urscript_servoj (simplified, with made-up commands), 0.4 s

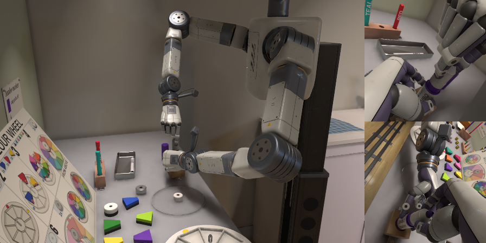R joints 105 17 -140 108 -39 9 122, 409 5 143, 0 0 -100, -9 100 0, 10, tips 16 29 124, 15 64 125, 6 45 63, -10 41 57, -22 42 51. L joints 20 45 -69 103 38 -1 72, 408 9 76, -13 -89 -44, -99 15 0, 11, tips 15 -30 123, 15 -68 125, 7 -45 63, -11 -43 56, -22 -42 51. Torso joints 889. Camera 386 1118 568, 0 -95 -30, -100 0 0
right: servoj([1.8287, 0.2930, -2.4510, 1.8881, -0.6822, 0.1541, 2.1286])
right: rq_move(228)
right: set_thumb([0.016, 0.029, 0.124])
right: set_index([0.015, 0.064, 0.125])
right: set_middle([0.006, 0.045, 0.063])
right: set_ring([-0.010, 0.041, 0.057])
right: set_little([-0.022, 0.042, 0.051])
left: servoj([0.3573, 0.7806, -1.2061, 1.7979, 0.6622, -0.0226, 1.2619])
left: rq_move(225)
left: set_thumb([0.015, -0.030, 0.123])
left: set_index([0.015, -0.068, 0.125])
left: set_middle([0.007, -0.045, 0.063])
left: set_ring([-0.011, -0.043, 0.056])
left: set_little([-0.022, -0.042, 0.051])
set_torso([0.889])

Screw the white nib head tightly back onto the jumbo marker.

right: servoj([1.8791, 0.2435, -2.5248, 1.9331, -0.6237, 0.0173, 2.2072])
right: rq_move(255)
right: set_thumb([0.016, 0.036, 0.122])
right: set_index([0.016, 0.057, 0.123])
right: set_middle([0.006, 0.045, 0.062])
right: set_ring([-0.010, 0.043, 0.056])
right: set_little([-0.021, 0.041, 0.051])
left: servoj([0.3531, 0.7824, -1.2030, 1.7999, 0.6605, -0.0222, 1.2605])
left: rq_move(255)
left: set_thumb([0.019, -0.066, 0.106])
left: set_index([0.025, -0.023, 0.100])
left: set_middle([0.007, -0.044, 0.063])
